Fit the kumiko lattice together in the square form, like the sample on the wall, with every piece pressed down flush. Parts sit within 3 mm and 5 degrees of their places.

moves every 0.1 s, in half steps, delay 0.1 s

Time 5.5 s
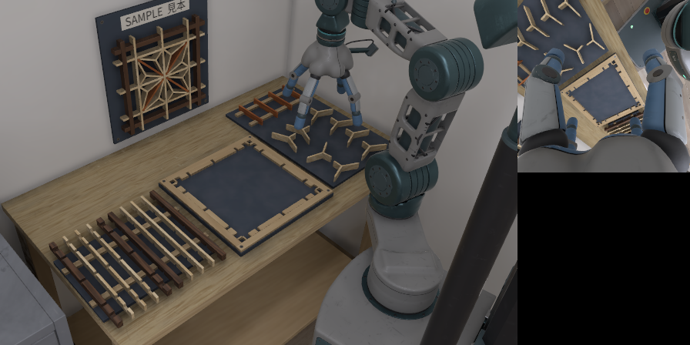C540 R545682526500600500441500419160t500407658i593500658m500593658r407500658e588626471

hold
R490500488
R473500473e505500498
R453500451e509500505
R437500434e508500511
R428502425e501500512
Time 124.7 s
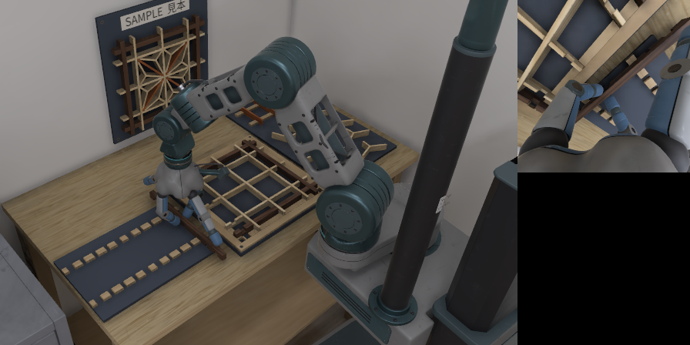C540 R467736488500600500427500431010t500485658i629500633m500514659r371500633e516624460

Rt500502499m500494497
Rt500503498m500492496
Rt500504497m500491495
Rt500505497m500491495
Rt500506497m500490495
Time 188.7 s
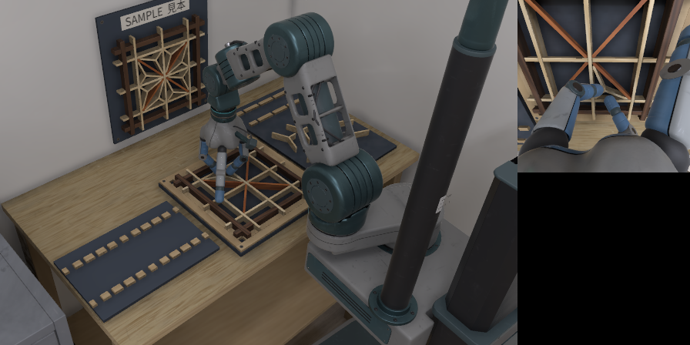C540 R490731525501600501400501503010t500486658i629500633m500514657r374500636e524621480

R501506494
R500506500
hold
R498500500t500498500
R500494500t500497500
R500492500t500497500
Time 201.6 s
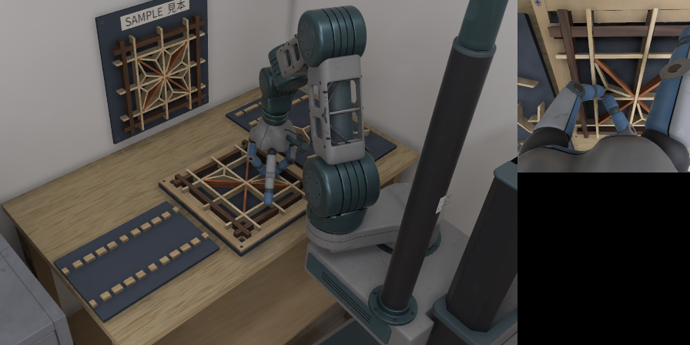C540 R518732527498600503400498504005t500488657i629500633m500511657r374500636e538615477

R500492486494498497500t500499501
R499496482494498497500
R501502484
R501508492e498508498
R500508498
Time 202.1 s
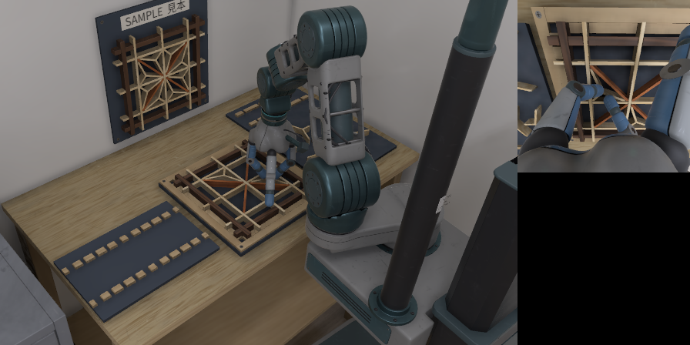C540 R518731523500600500400500503008t500486658i629500633m500513657r374500636e537615476

Rt500499500
R500500500
R500494500t500498500
R500490500t500498500
Rt500500499
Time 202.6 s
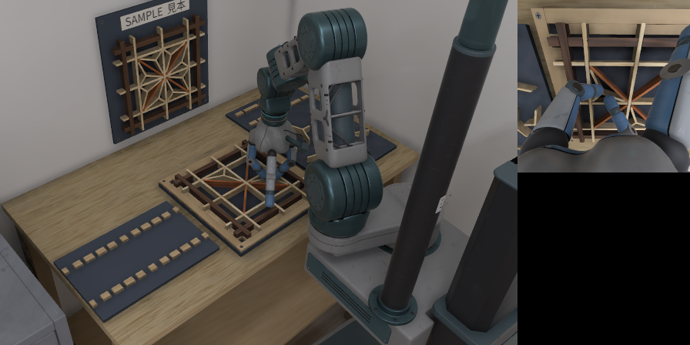C540 R519731523500600500400500503009t500486658i629500633m500513657r374500636e538615475

Rt500501500
hold
hold
R505478505
R516460513500502500500
R540462538500508500500
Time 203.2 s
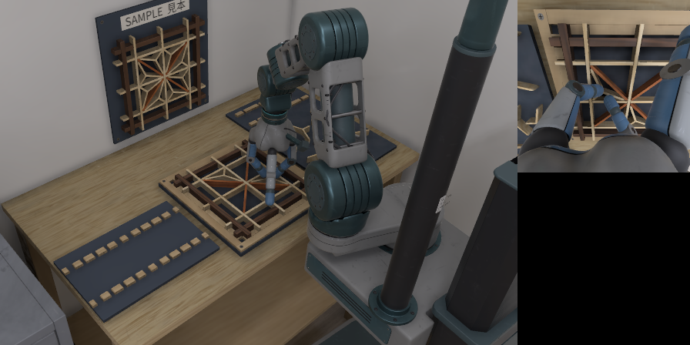C540 R519729523500600500400500503008t500486658i629500633m500513657r374500636e538615474

R564480562500512500500
R578492575500516500500
R584498576500518500500
R584500576500518500500
R582502575500516498500
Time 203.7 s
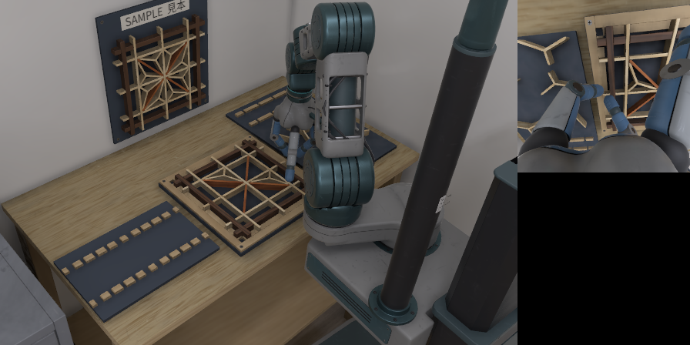C540 R535723538500600500401500514008t500486658i629500633m500513657r374500636e543614481

R578506573500516498500
R572514566502516500500e526524559
R549528545502512500500e519520544
R523534520
R505524507
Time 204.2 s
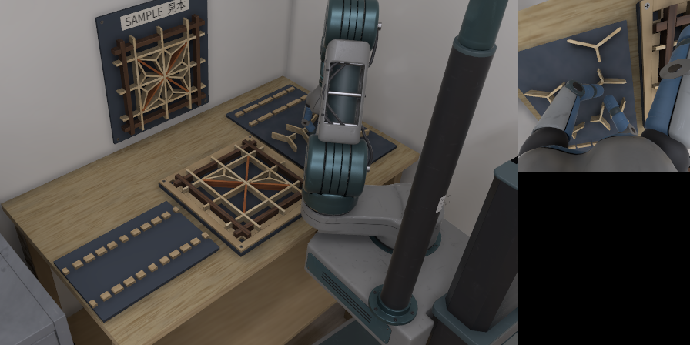C540 R554726555499600500404500528008t500486658i629500633m500513657r374500636e549619497

hold
hold
hold
hold
R500504500
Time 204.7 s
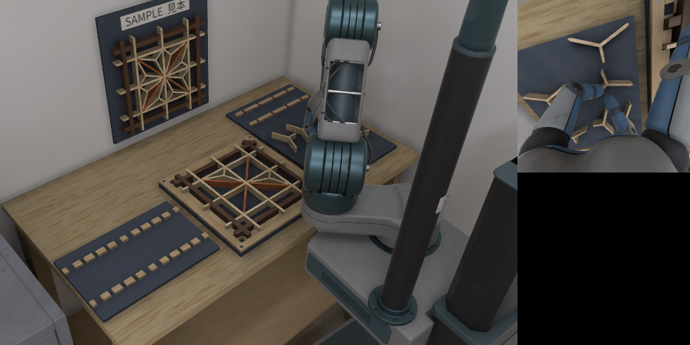C540 R555729556500600500404500528008t500486658i629500633m500513657r374500636e549620500

R502508498
R502510498
R502510500
R502510500
R500512500
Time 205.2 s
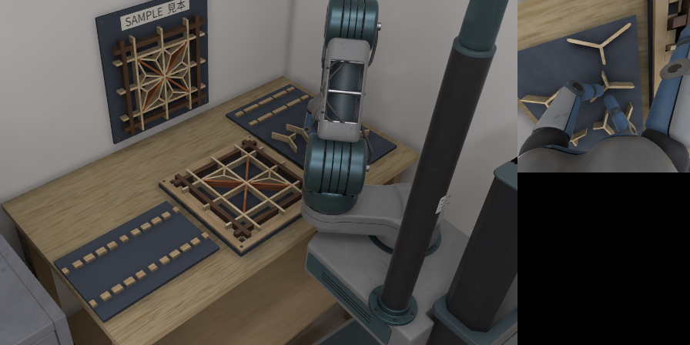C540 R555732556500600500404500528008t500486658i629500633m500513657r374500636e549620501

R500512500
R500512500
R500512500
R500510500
R500508500
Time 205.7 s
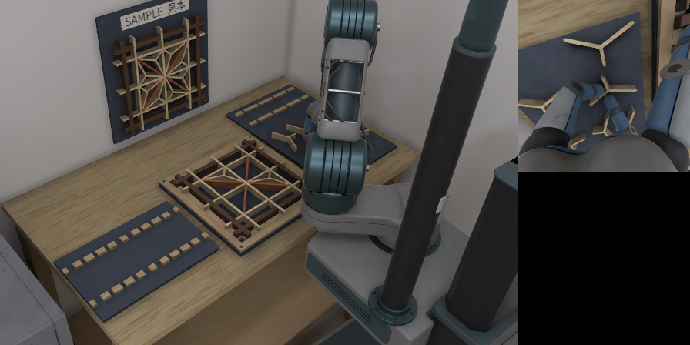C540 R555735556500600500404500528008t500486658i629500633m500513657r374500636e550621502

hold
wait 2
Rt500504500m500494499
hold
hold
Rt500503500m500496499
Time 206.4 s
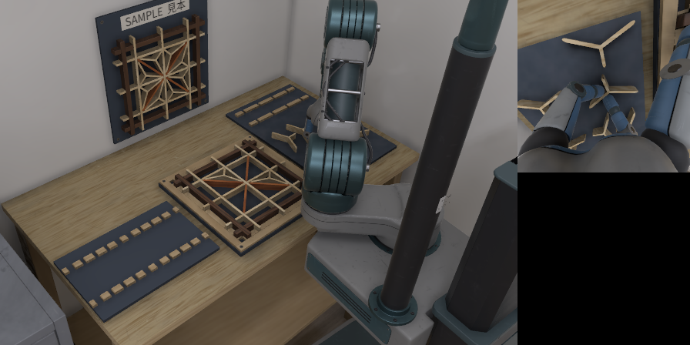C540 R555736556500600500404500528002t500489658i629500633m500510657r374500636e550622503

Rt500504499m500494498
Rt500505498m500492496
R500502500t500506497m500490495
Rt500506496m500490494
Rt500507495
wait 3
R500484500
R498468498500502498500
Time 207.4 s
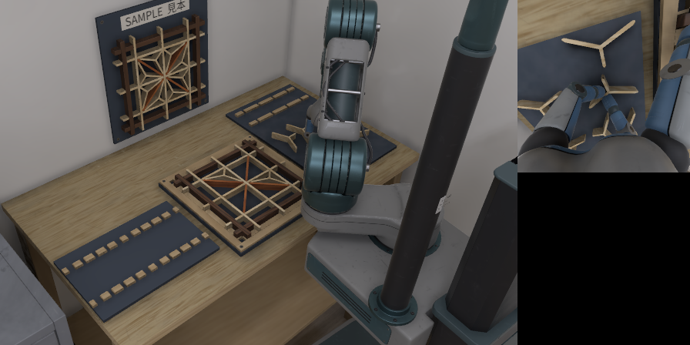C540 R555736556500600500404500528000t500490657i629500633m500509657r374500636e550622503

R491448492500510498500
R476440484498518500500
R447450468496526499500
R421472452494532497500
R407488441494536497500
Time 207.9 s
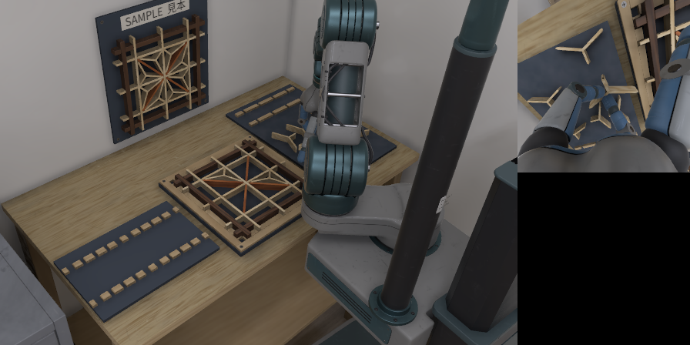C540 R548723551501600499409501542000t500490657i629500633m500509657r374500636e547617494

R405496439494538499500
R407500439494538501500
R407502439492538501500
R405500439494538501500
R405500440494538501500
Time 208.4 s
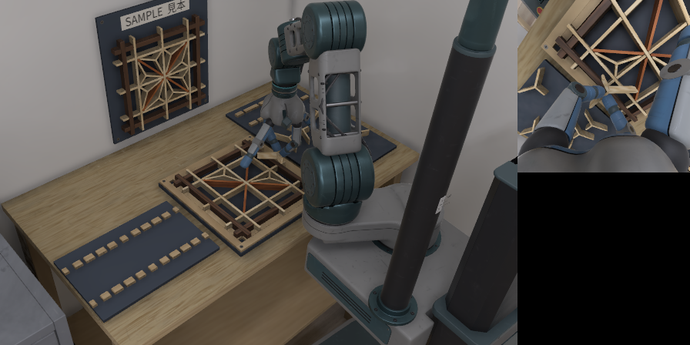C540 R522722535501600493430506571000t500490657i629500633m500509657r374500636e539615484

R407500439494536501500e476508473
R407500439494536501500
R409504439495536503500
R416510447495534503500
R441522465495524503500
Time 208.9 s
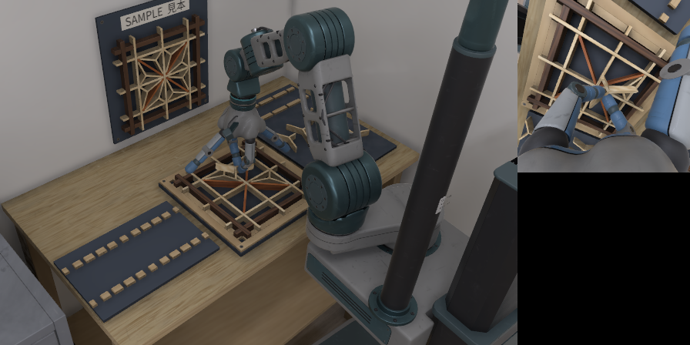C540 R498723518498599489457509590000t500490657i629500633m500509657r374500636e532617477

R469530480497512504500
R491524494
hold
hold
hold
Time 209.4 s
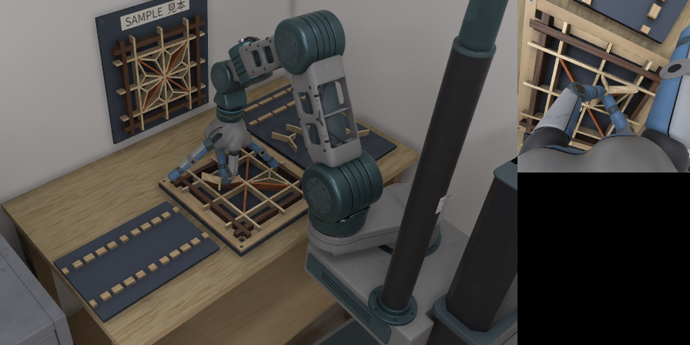C540 R491728515496599487464510593000t500490657i629500633m500509657r374500636e529619478

hold
R500500500
R500504500502500500500
R500508500504502501500
R502510500504502501500
R502510500
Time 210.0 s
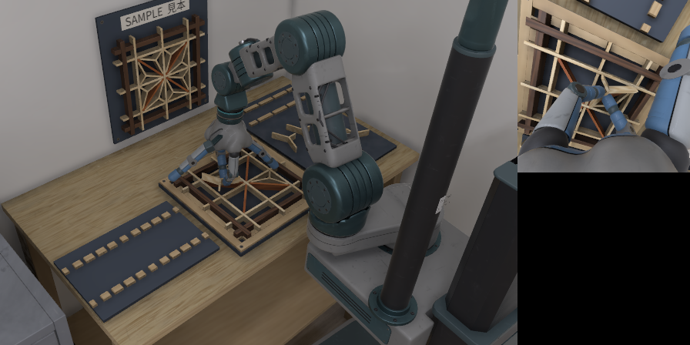C540 R491729515495599489465508593000t500490657i629500633m500509657r374500636e529619477

R504508501500498500500
R508504501500496500500
R509502504500496500500
R509502504500496500500
R506504503
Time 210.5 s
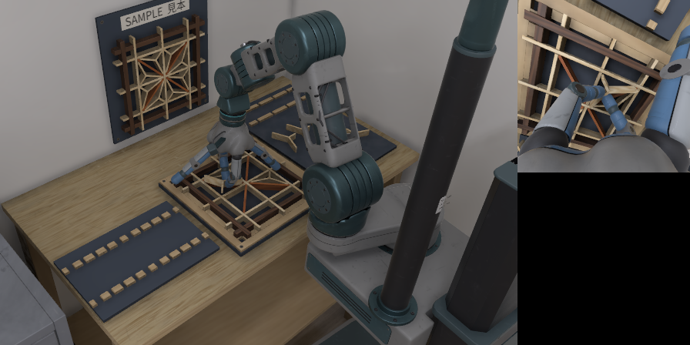C540 R493730515495599489463508592000t500490657i629500633m500509657r374500636e529619478

R500506500
R496504501502504500500
R494502501504506499500
R496502497509504495500
R499502496513502494500
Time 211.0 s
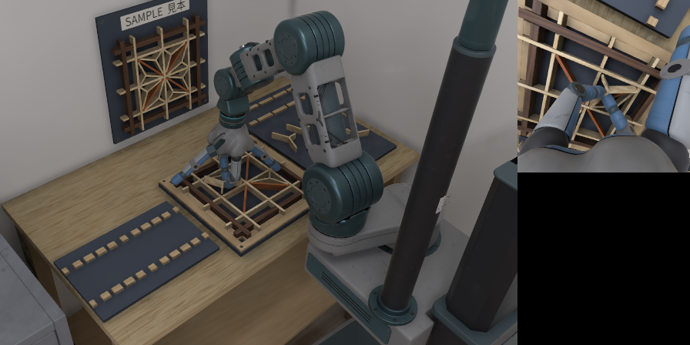C540 R493731516496600492465506593000t500490657i629500633m500509657r374500636e528619478

R499502494513500494500
R499500496511500496500
hold
hold
hold
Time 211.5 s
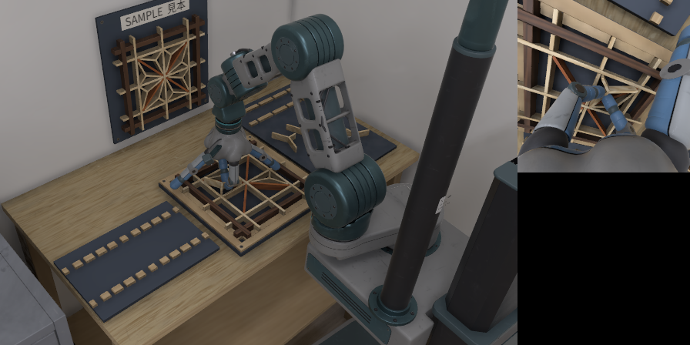C540 R492732515499600500465500594000t500490657i629500633m500509657r374500636e527619473

Rt500496500m500506500
Rt500495500
Rt500493500m500506500
Rt500497501m500504501
Rt500501501m500501501
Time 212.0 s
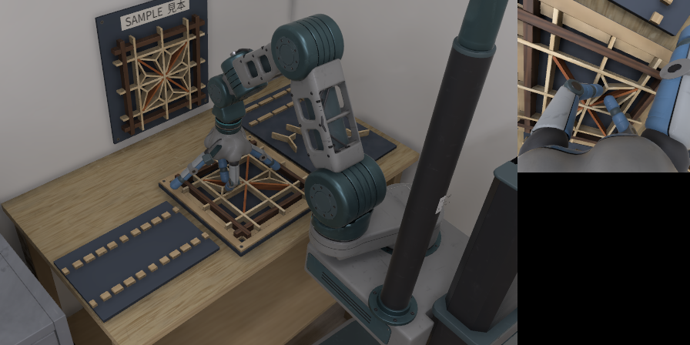C540 R492732515499600500465500594011t500484657i629500633m500514657r374500636e527619473

Rm500499501
Rt500502500m500498501
Rm500498501
hold
hold
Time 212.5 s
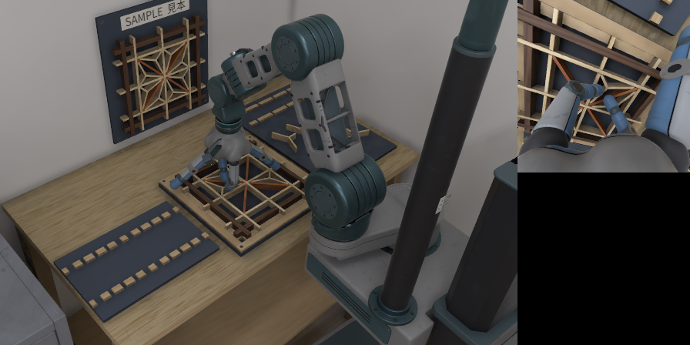C540 R492731515499600500465500594007t500486658i629500633m500512658r374500636e527619473

Rm500501500
Rm500503500
R496500497m500506500
R489496494m500506500
R479496490500498498500m500505500
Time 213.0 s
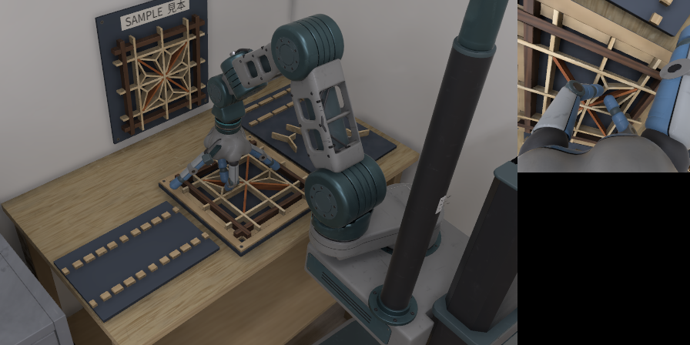C540 R492731514499600500465500594010t500486658i629500633m500515657r374500636e527619473

R475498490m500499500
R481502493m500497500
R492506497
R498508498
Rm500498500
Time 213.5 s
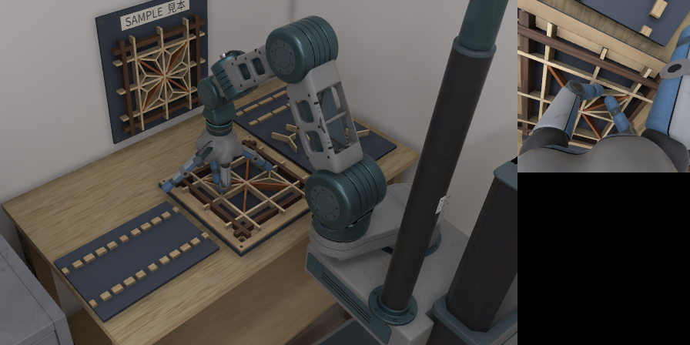C540 R488731513500600500465500594009t500487657i629500633m500515657r374500636e525619472

R500502500m500498500
R500494500t500499500m500497500
R500492500
Rm500499500
Rm500501500
Rm500502500
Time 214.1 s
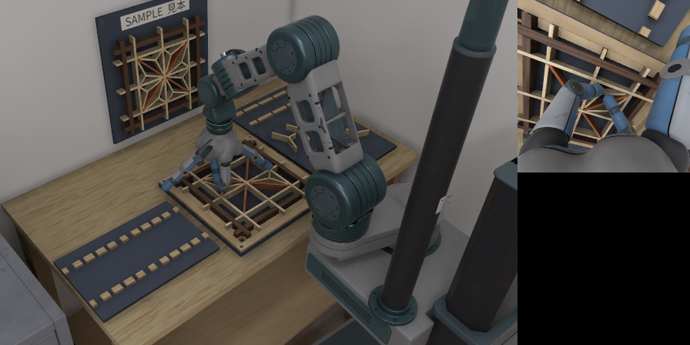C540 R488730513500600500464500593007t500486657i629500633m500512657r374500636e525619472

hold
R502496500
R503478505
R510462512500498500500
R528464535500494500500
R550478562500492500500
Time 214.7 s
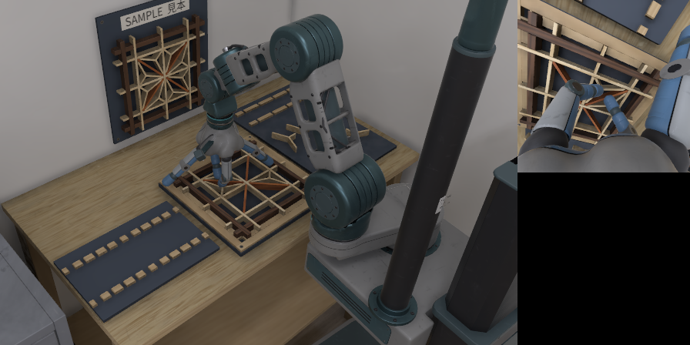C540 R489726514500600500464500593009t500486657i629500633m500514657r374500636e527618471

R563490578498490500500e518504536
R567496583498488500500
R565500581500488498500
R565500583502490498500
R565500581500488500500
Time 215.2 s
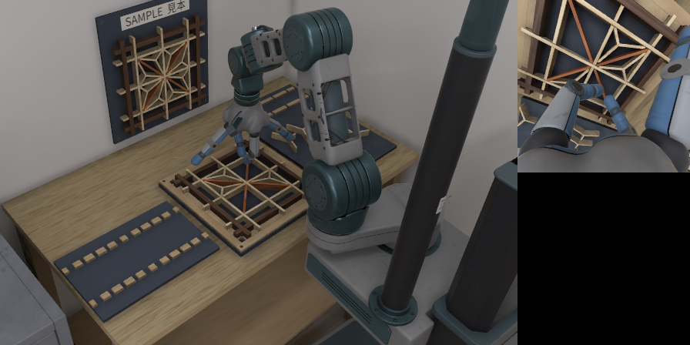C540 R504723532500600500455500589009t500486657i629500633m500514657r374500636e532618480

R567500579500488500500
R567500581500488500500
R565500581500488500500
R565500581502488500500
R567500581502490498500
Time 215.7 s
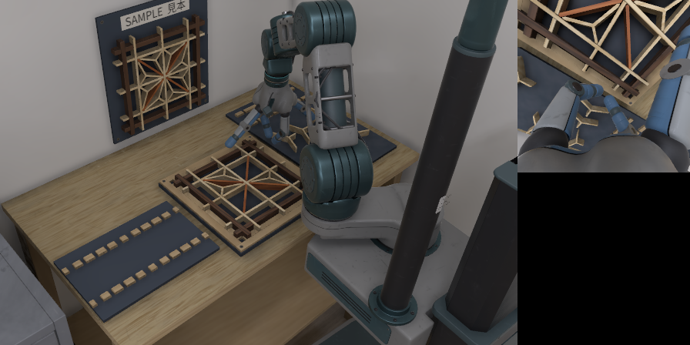C540 R522723554500600499445501583009t500486657i629500633m500514657r374500636e537619495

R565500581500490498500
R565502581500488500500e524526561
R563508578502488500500
R557516569502490500500
R535528545
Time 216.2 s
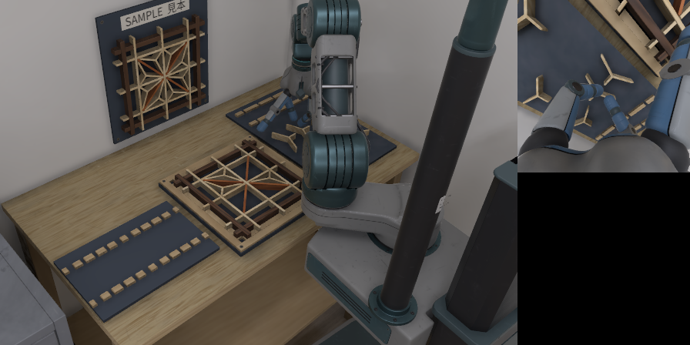C540 R539724575500600500436500577009t500486657i629500633m500514657r374500636e543625511

R515534519500498500500
R504522503
R500508500
hold
hold
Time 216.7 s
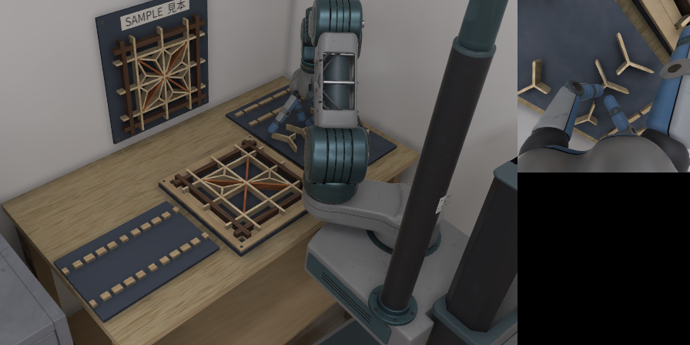C540 R544730581500600500434500575009t500486657i629500633m500514657r374500636e546628519

hold
R500502500
R500506500
R502510498
R502510498502498500500
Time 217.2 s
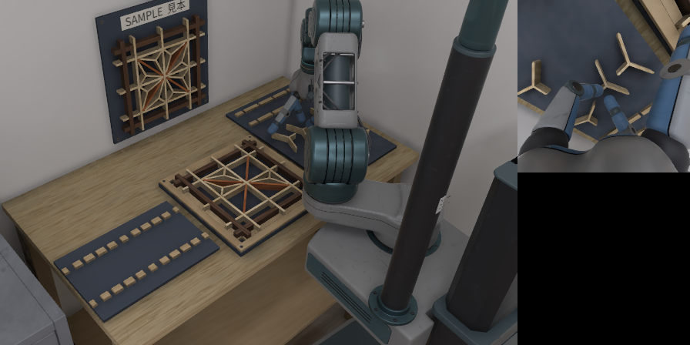C540 R544730581500600500434500575009t500486657i629500633m500514657r374500636e546629519

R502510498
R500510500
R500512500
R500512500
R500512500
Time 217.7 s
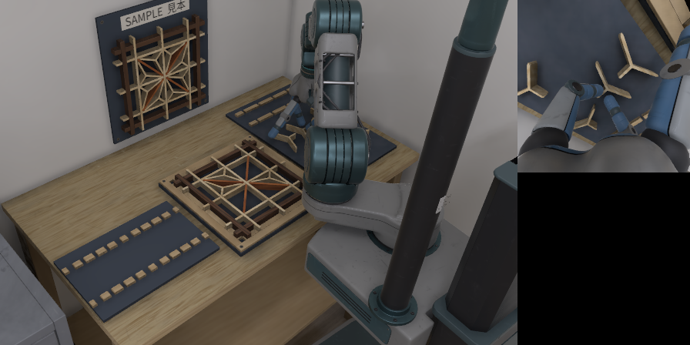C540 R545733581500600501433500575009t500486657i629500633m500514657r374500636e546629519

R500510500
R502508500
hold
R500502500
hold
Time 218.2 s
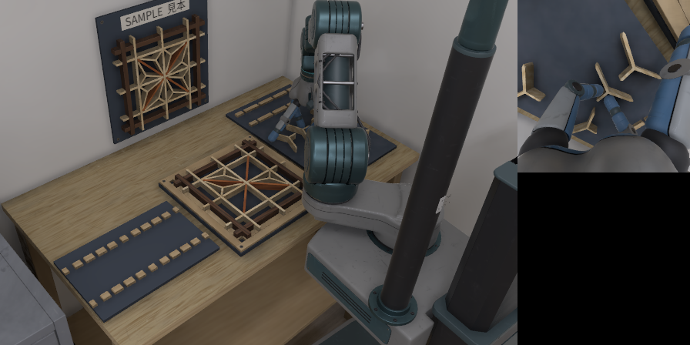C540 R545735581500600501433500575009t500486657i629500633m500514657r374500636e546630520

hold
hold
Rt500505500m500494499
hold
hold
Rm500496499
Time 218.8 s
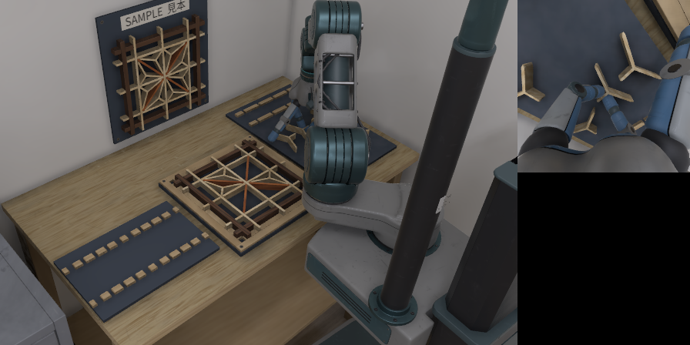C540 R545736581500600501433500575002t500489658i629500633m500510657r374500636e546630520

Rt500503499m500494497
Rt500504499m500491496
Rt500505498m500490495
Rt500506498m500488494
Rt500507497m500487493
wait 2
R500486500
R500470498500502500500
R497450491500506498500
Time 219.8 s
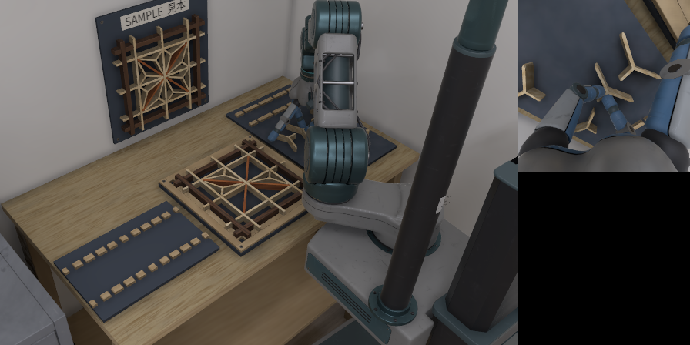C540 R545735581500600500433500575000t500490659i629500633m500509657r374500636e546630520

R492440478500512498500
R477450449501518496500
R466470419501524496500
R458486403501526496500
R459494401501526494500
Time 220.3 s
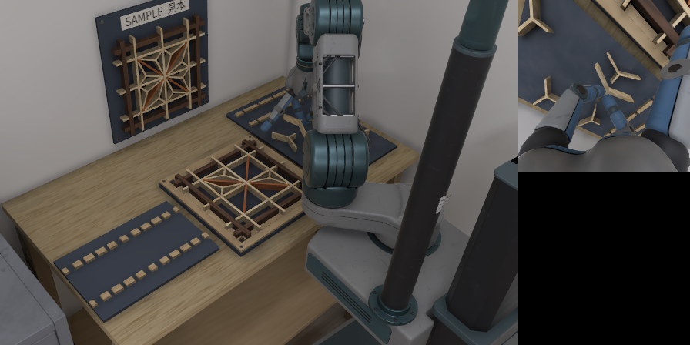C540 R540723570502600501444500583000t500490659i629500633m500508657r374500636e543622507

R459500401499526494500
R459500399499528496500
R457500399499528496500
R459500401499526496500
R457500401499526496500
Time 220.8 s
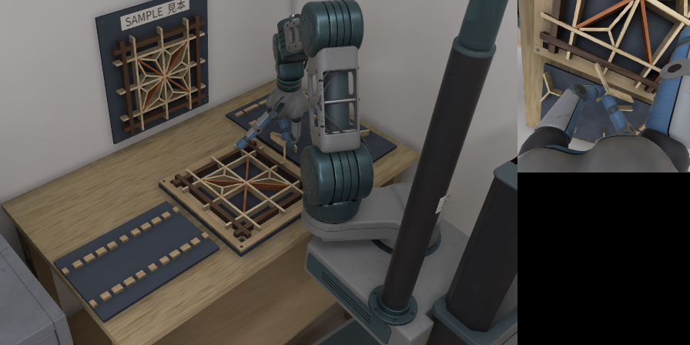C540 R529722544507600501466501594000t500490659i629500633m500508657r374500636e538616485

R459500401497526495500
R459500401497526495500
R459500401497526495500
R458504403499526496500e498502443
R463508412499524496500
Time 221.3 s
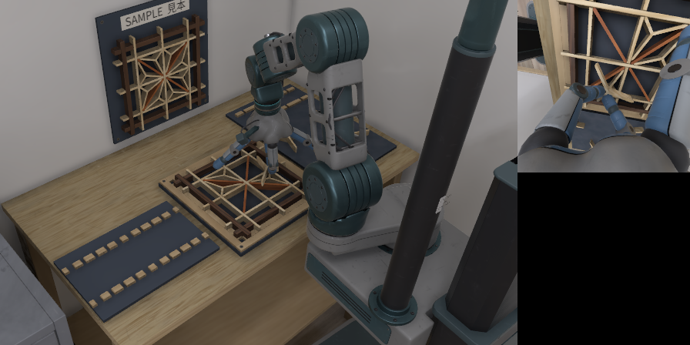C540 R518722518511599498490503599000t500490659i629500633m500508657r374500636e537613468

R474520439498516498500
R486528467
R494520489498502500500
hold
hold
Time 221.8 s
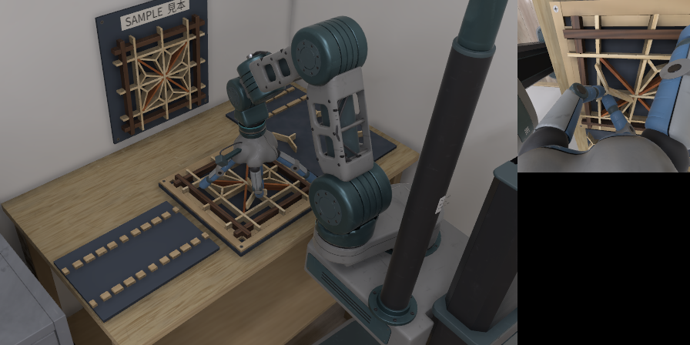C540 R512727503513599496503504600000t500490659i629500633m500508657r374500636e535614462

hold
hold
hold
R502504500496500501500
R502506502494502501500
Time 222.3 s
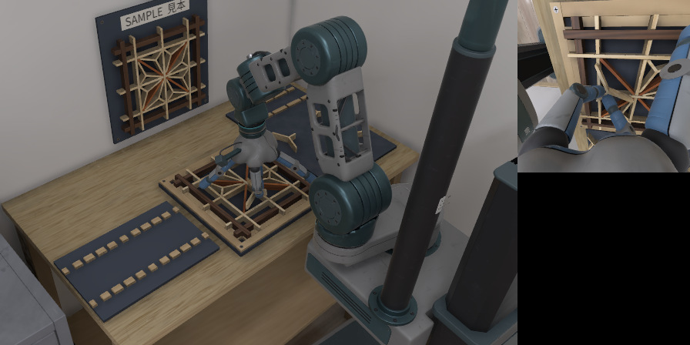C540 R512727503513599495503504600000t500490659i629500633m500508657r374500636e535614463

R500508502492502501500
R500508502492502501500
R500508500
R500508502498500500500
R499506504500498500500
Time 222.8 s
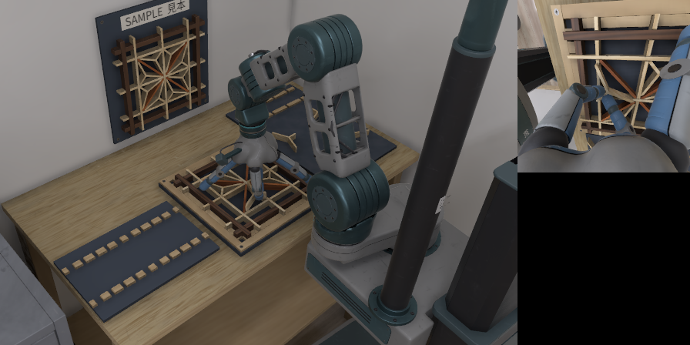C540 R512729504513599490504510599000t500490659i629500633m500508657r374500636e534615467

R498504510500496500500
R500502512500496500500
R498502510500496500500
R499504504
R498504498500502500500
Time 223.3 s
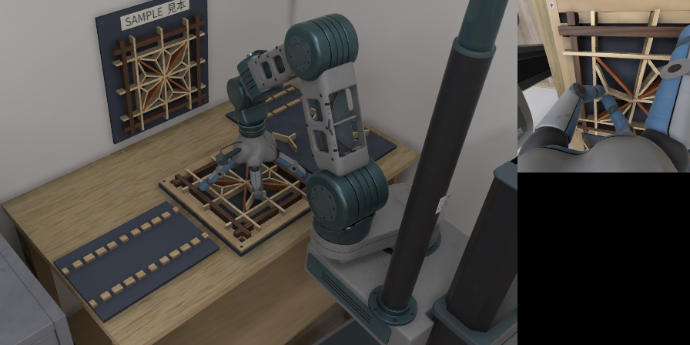C540 R511730506513599490501510599000t500490659i629500633m500508657r374500636e533616469

R499504494502506500500
R499504494503504505500
R503504496504502511500
R504504499506502513500
R506504499504500513500
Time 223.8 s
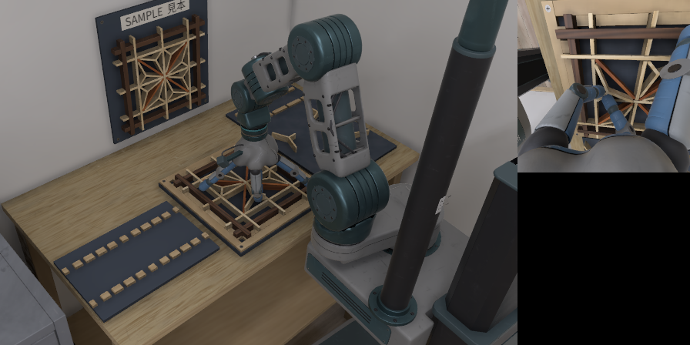C540 R511731505508599492504508600000t500490659i629500633m500508657r374500636e534616468

R504502499503500509500
R502500500503500505500
hold
hold
R500500500
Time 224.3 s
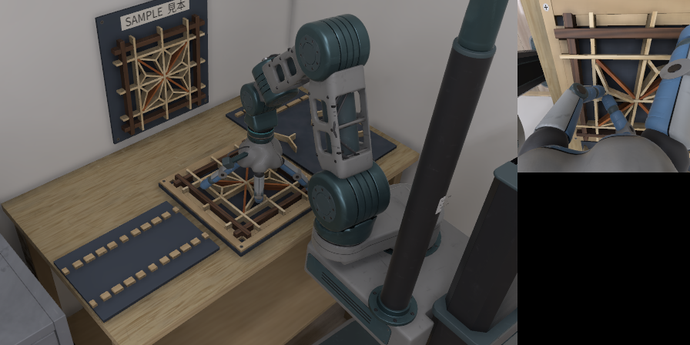C540 R512732505503600495503505600000t500490659i629500633m500508657r374500636e537615466

Rt500494500m500505500
Rt500491500m500506501
Rt500492499m500506500
Rt500491500m500505501
Rt500494501m500502500
Rt500501501m500501500
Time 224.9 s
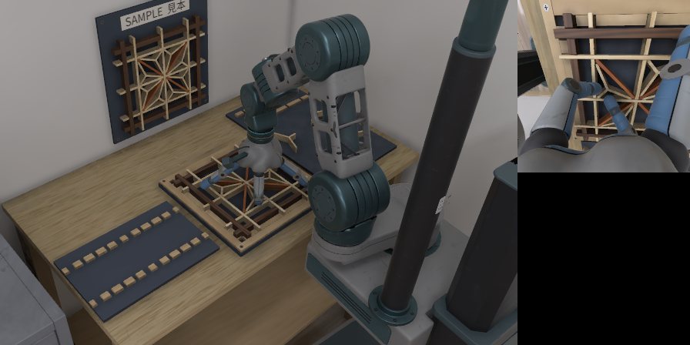C540 R512732504503600495503505600015t500480658i629500633m500513657r374500636e537615466

Rt500508501m500499500
Rt500508501
Rt500509501
Rt500509500
R502504502500500500500t500506499
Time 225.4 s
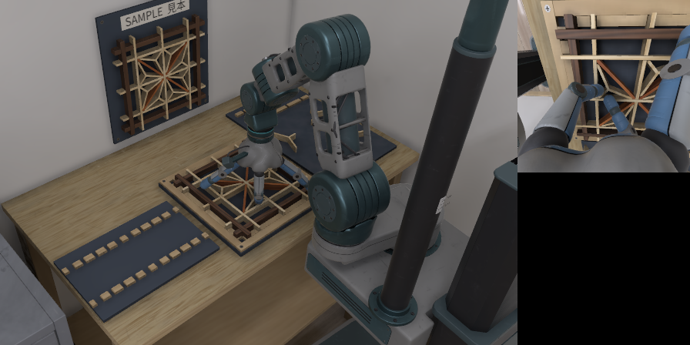C540 R512731504503600494503506600006t500488660i629500633m500513657r374500636e537614465

Rt500501498
Rt500495499
Rt500494500m500502501
R496498499502500500500t500495500
R492494499506500503500
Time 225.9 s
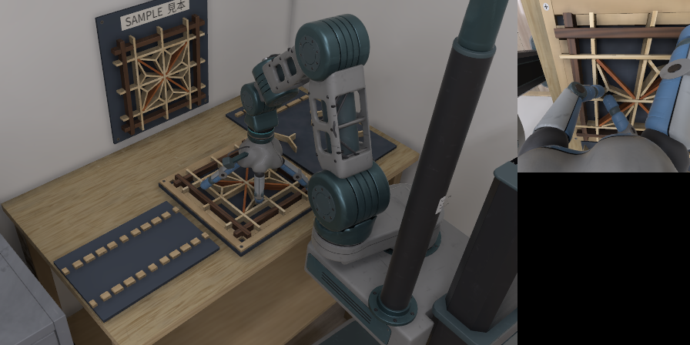C540 R512732505503600494503506600005t500488658i629500633m500512657r374500636e537615466

R486492500508500503500
R482496499508500503500
R484502499506498503500
R492506501
R500506500
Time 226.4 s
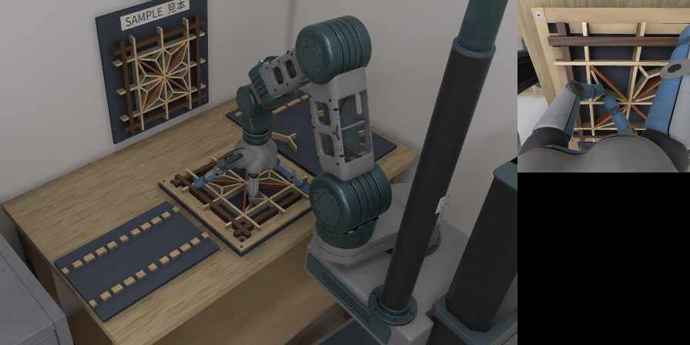C540 R508731504500600500503500600009t500486658i629500633m500514658r374500636e537614463

hold
R500500502
R500494502
R500490500t500500499
hold
R502498500
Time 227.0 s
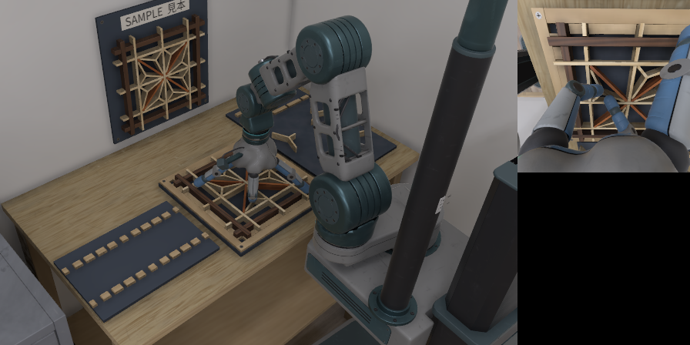C540 R508730505500600500503500600008t500486658i629500633m500514658r374500636e537614463

Rt500500501
Rt500500501
R500496500
R501478506
R507462517500496500500
